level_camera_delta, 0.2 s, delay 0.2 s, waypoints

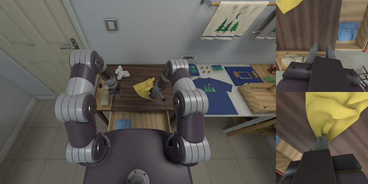R 114 819 471, -21 97 16, 62 0 79, 3. L -156 730 442, 14 99 -2, -15 0 -99, 31. Base. Head 0 57. Camera 1632, 0 84 54, 100 0 0

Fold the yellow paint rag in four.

R529501468500481499503 L505499518501503497500 B500500500 E505500
